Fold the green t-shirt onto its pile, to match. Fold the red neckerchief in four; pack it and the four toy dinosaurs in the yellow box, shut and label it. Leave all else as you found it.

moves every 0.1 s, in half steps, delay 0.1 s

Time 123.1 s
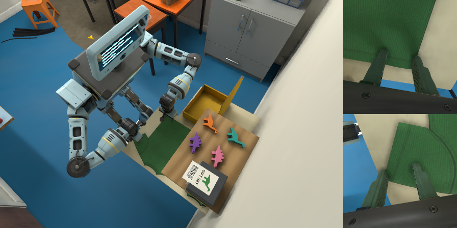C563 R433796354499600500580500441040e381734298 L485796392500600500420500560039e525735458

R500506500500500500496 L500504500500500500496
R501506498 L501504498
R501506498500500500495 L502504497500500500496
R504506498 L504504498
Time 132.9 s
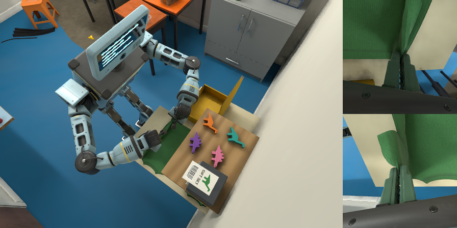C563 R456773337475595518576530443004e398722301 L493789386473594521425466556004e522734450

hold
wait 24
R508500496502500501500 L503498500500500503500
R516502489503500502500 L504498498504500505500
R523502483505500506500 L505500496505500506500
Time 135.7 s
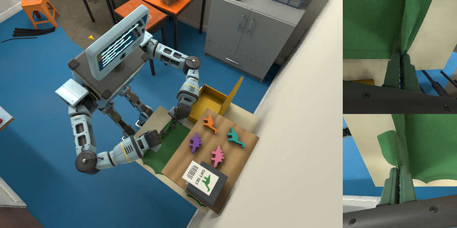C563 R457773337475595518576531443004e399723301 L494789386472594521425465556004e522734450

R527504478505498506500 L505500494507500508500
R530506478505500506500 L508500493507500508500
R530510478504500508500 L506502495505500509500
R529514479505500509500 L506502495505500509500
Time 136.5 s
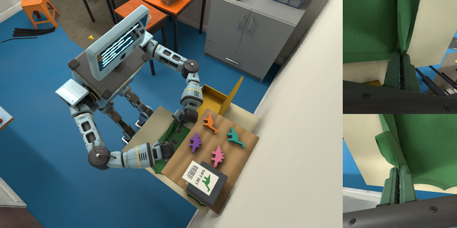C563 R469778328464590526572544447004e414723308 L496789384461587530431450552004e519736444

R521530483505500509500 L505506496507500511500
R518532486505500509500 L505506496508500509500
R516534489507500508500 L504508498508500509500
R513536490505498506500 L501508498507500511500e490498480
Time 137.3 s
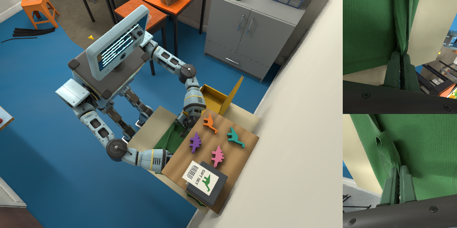C563 R476791323454582533566557451004e427732319 L498792383449577538438436546004e515737437

hold
hold
hold
R500498500500500500514 L500498500502500501515
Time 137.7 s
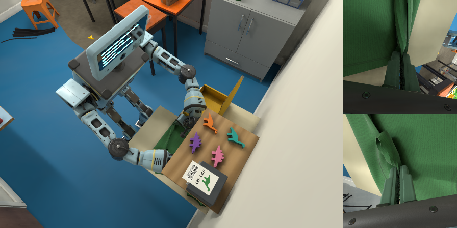C563 R476792323454582534566557451004e427732319 L498792383448577538439436546004e515737437

R500498500500500500507 L500496500502500501507
R501496498 L500496500
R501494498502500501507 L500496500500500500508
R500494500 L502494501
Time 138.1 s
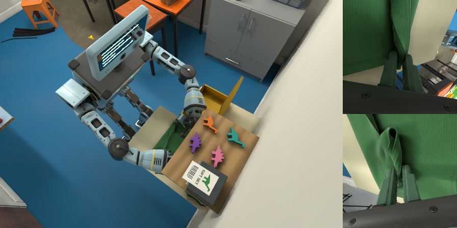C563 R476791323453582534566558452018e428732320 L498791383448576539439435546019e515737437

R500494500500500500515 L503494500500500500509
R501494498 L501494498e501488498
R501494498498500499504 L501494498498500499504e504484495
R505492496496500495500 L504492495498500496500
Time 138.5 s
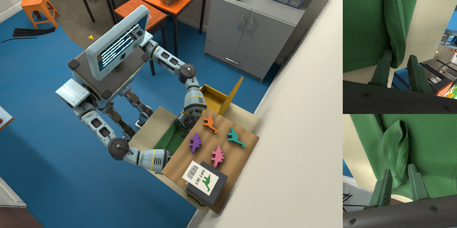C563 R476790323454582534566557451030e427731319 L498790383448576539439436546030e515734437

R511490493493502489503 L509490495498500496503
R517488488490500487500 L515486487496500495500
R523484483488500483500 L523484483495500494500
R527482478488500483500 L525482481495500494500
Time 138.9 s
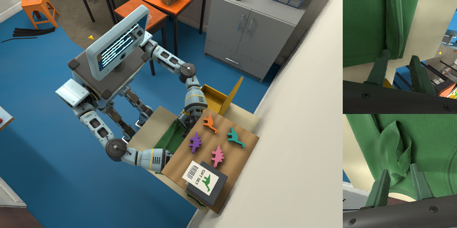C563 R480787320462588528571547448033e425728317 L501787380452579537436439548033e515732435

R527484478488500483503 L526482480495500494503
R526486482488500483500 L526484480490500487500
R527488485488500483500 L526488480485500481500
R527488488488500486500 L526488480483500477500
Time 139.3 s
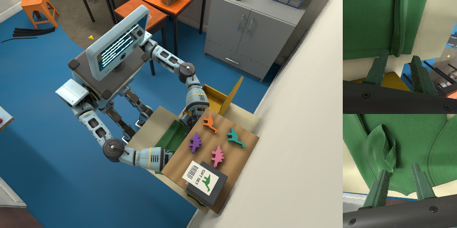C563 R485784316474595519576533444036e424724315 L507784376459586530431449552036e515727434

R527486491488500486500 L523488477483500477500
R528488494489500484500 L524488476483500477500
R529490495489502484503 L522488474483500477503
R532490497489500484500 L522488474481500475500
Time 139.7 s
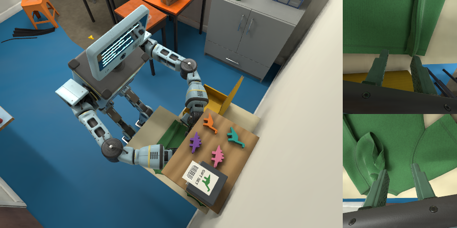C563 R492782314484598511579519441038e424722315 L512781370476595519424470557037e517723437

R533488500488500486500 L522488474480500477500
R534490501488500486500 L522488474482498478500
R533492503489500484500 L518486473483498477500
R527494501491500488500 L514490478486500482500
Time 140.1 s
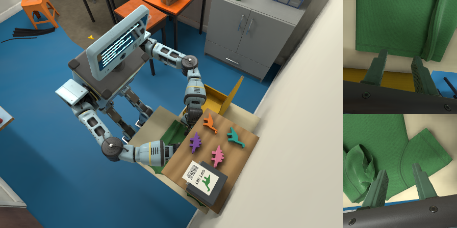C563 R499780315496600503580505441039e425720316 L517778365494600505420492559039e519719439

R519494502495500491500 L512494484490500487500
R512498501496500495500 L507498491493500492500
hold
R500500500
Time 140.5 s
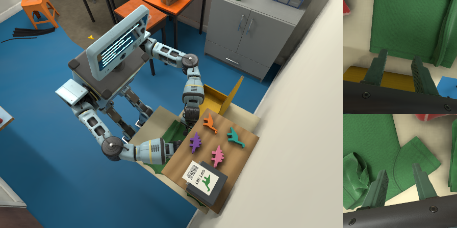C563 R502779315500600500580500441039e425719316 L519778362500600500420500560039e519718439

hold
R501502498 L502502501
R507510485 L511510499
R515520468500500500497 L524522496500500500497
R522530452500500500507 L533534493500500500507
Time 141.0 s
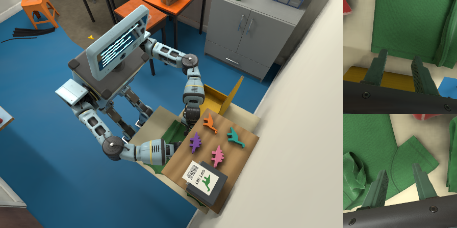C563 R503781311500600500580500441039e427721318 L521780362500600500420500560039e519719439

R526538444500500500505 L539540492500500500504
R524538450 L533542493
R518536461 L526538495
R511532473 L518534496
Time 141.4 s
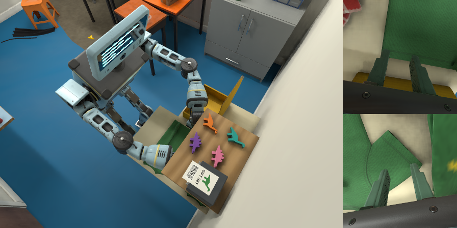C563 R508789301499600501580501441034e437726329 L528789361499600501420499560033e517724436

R505530486e543518566 L511530499
R502518494e529512548 L504528501
L502522501
L500512500
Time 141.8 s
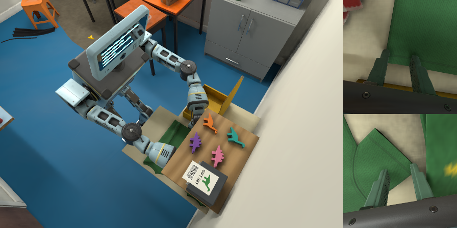C563 R508793299500600500581500441034e443728338 L530795361500600500420499560033e516727436

hold
hold
hold
Re504500508
Re511502519
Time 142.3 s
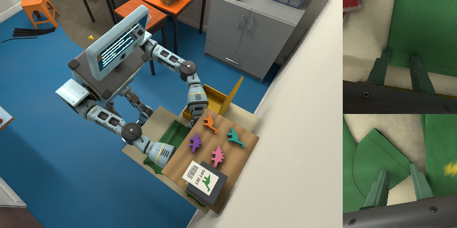C563 R508793299500600500581500441034e443728339 L530795361500600500420500560033e516727436

Re513504523
Re511504519
Re509504515
Re508506509
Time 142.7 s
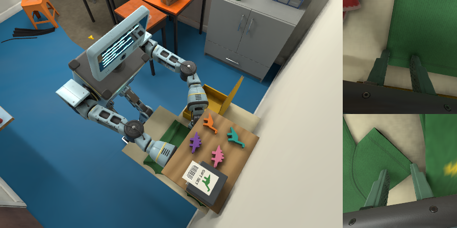C563 R509793299500600500581500441034e446729343 L530795361500600500420500560033e516728436

hold
Re501504498
R501500498e500504497 Le501498498
R501502498e503502500
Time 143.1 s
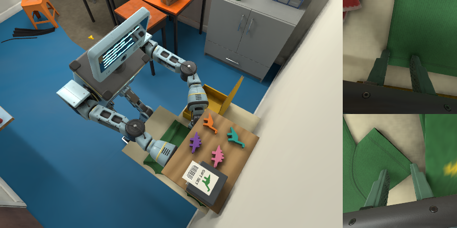C563 R509792298500600500581500441034e446730343 L530795361500600500420500560033e517728436

hold
hold
hold
hold
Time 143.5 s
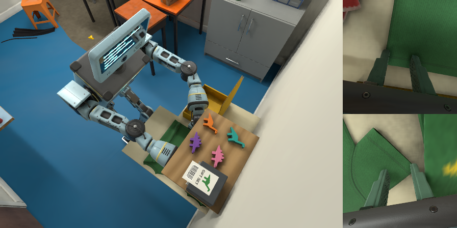C563 R509793298500600500581500441034e446730343 L530795361500600500420500560033e517728436

hold
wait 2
R501500498
Re481498462
R501498498e477498454
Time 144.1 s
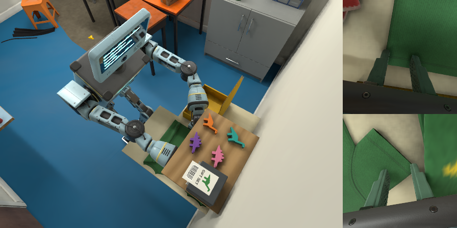C563 R509793298499600500581500441034e445730341 L530795361500600500420500560033e517728436

R500498500e469496445
R497496500e470496451
R494498505
R492498507
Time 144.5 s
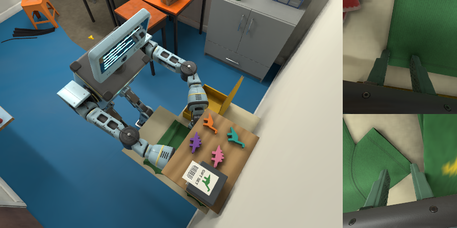C563 R508792299499600500580500441034e439729330 L530795361500600500420500560033e517729436

R491496505
R489496507
R492498507
R495498504
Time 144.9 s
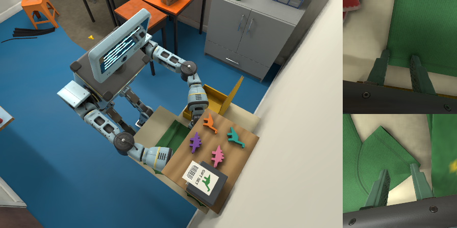C563 R506792300500600500581500441034e434728324 L530795361500600500420500560033e517728436

hold
hold
hold
L500498500
R500498500
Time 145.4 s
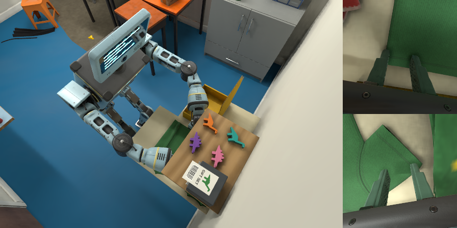C563 R506792300500600500580500441034e433728324 L530795361500600500420500560033e517728436

Re495504491 Le504504501
R500498500e492510484 Le506510502
Re492516484 Le509516502
Re494514485 L501494498e508514503
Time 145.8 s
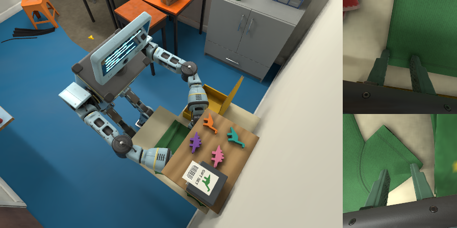C563 R506791300500600500580500441034e432730321 L530795361500600500420500560033e518730436

Re494516485 Le509518502
Re494516488 Le510516503
Re495518486 L499500502e508516503
R500500500e496516489 L500500500e506514502
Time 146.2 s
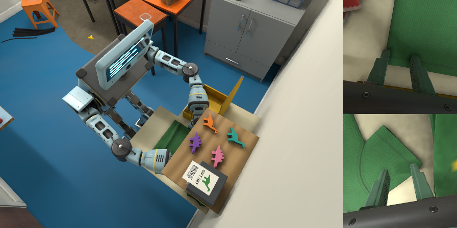C563 R506791300500600500580500441034e431734318 L530795361500600500420500560033e521734437

Re497514490 L500502500e504514501
R500502500 Le504512501
hold
hold
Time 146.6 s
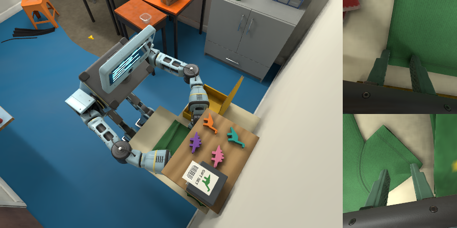C563 R506792300500600500580500441034e431736317 L530795361500600500420500560033e522736437

hold
hold
R504506495
R509508492 L500502500
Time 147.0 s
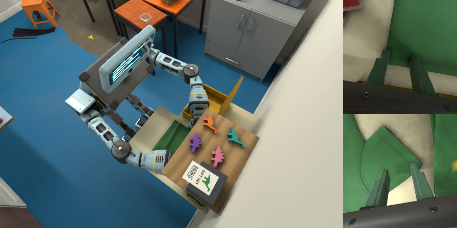C563 R506792300500600500580500441034e432736317 L530795361500600500420500560033e521736437

R513512490 L500504503
R515514491 L500504503
R508514493 L500504500
R502514497500502497500 L498506499
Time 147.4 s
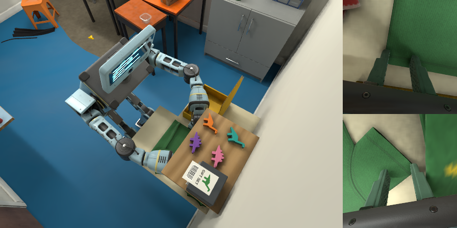C563 R509794298500600500580500441034e436738322 L530796361500600500420500560033e522737438

R501512498 L500506500
R501510498500500500500 L500506500
R500508500500500500497 L500506500
L500508500
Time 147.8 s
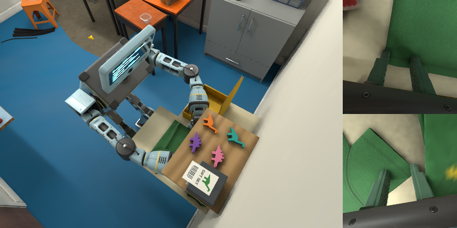C563 R509796298501600500580499440031e435739321 L530796361500600500420500560033e522737437

R500508500
hold
hold
R499506502500500503497 L499506502500500500495
R496506502500500503492 L498506503500500500490
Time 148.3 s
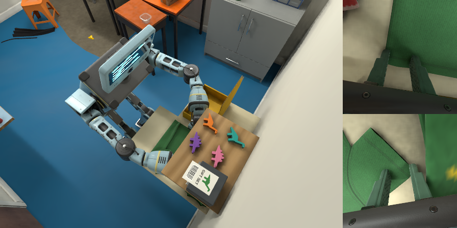C563 R509796298500600500580500440028e435739321 L530796361500600500420500560028e522737438

R496506502500500500500 L498506503
R496506502500500500496 L498506503500500500496
R495506504 L495506504
R495506504500500500495 L495506504500500500495
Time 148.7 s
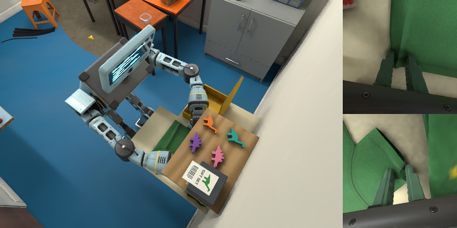C563 R508796299500600500580500440019e434739320 L529796362500600500420500560019e522737438

R495506504 L495506504
R496506502500500500496 L498506503502500501496
R496506502 L496506505
R496506502502500501497 L496506505500500500497
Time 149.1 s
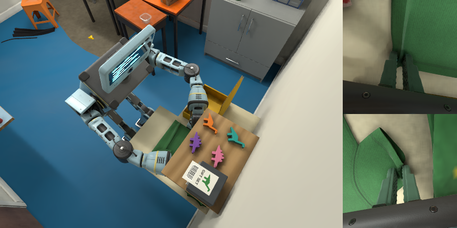C563 R507796299501600500580499440011e432739318 L528796362500600500420500560010e522737439

R495506504 L495506504
R495506504 L496506502
L498506503
hold
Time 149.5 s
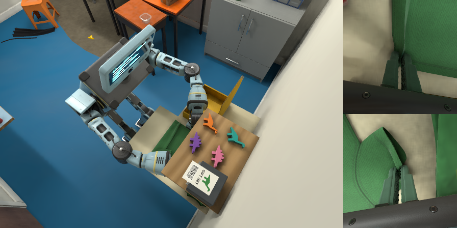C563 R506796300501600500580500440006e431739317 L527796363500600500420500560007e523737440

hold
R497506500499500502495
hold
hold
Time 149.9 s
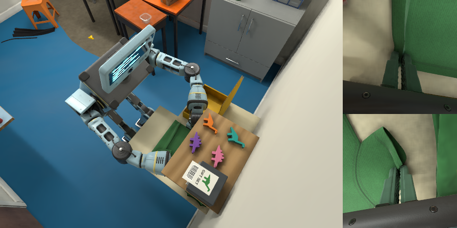C563 R506796300500600500580499440004e431739317 L527796363500600500420500560007e523737440

R500506500
hold
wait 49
R498500499496500495500 L500504500498500496500
R498494499493500489500 L499502502495500491500
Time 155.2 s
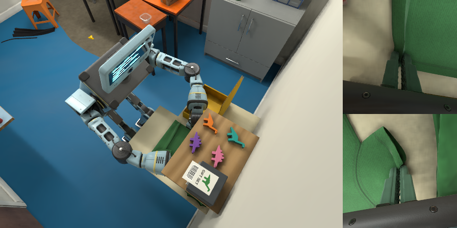C563 R506796300503600498580496440004e430738316 L527796363502600498420503560007e523737440

R496482502488500483500 L498496503489500484500
R494470505484500478500 L498492503485500481500
R489464507486500479500 L498490503486500482500
R487462510488500483500 L496490502489500484495
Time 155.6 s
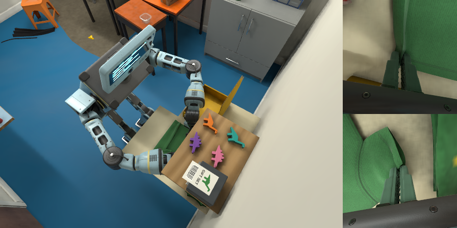C563 R504790301517598487578479441004e419735308 L527794363516598489421519559005e526735446

R483464512488500486500 L496488502490500487500
R482464514490500487500 L496488505490500487500
R478468516491500488500 L494488505491500488500
R477470517491500488500 L492490504492500491500
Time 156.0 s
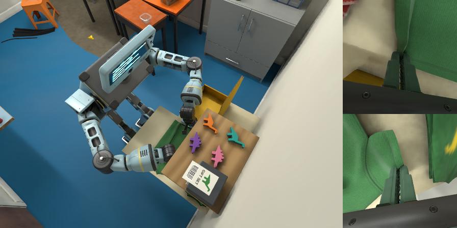C563 R501783304526595481576468443004e411731303 L526792364524596483423530557004e527733449

R477472517491500488500 L494492505492500491500
R475474519493500489500 L495492506493500489500
R471478521493500489500 L494492505493500489500
R471480521492500491500 L494494505492500491500
